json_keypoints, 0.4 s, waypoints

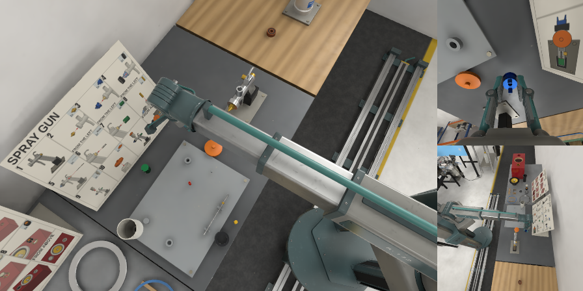R 527 -586 54, -13 -9 -99, 35 -94 4, 26. Base. Camera 518 -224 856, -8 -31 -95, -96 26 0
{"arm": {"points": [542.9, -574.6, 172.1, 518.8, -564.6, 52.8, 534.6, -607.3, 54.7]}, "base": [0.0, 0.0, 0.000]}

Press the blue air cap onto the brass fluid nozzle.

{"arm": {"points": [550.2, -531.6, 195.4, 500.0, -556.2, 88.7, 515.7, -569.6, 86.4]}, "base": [-0.1, -0.1, 0.000]}
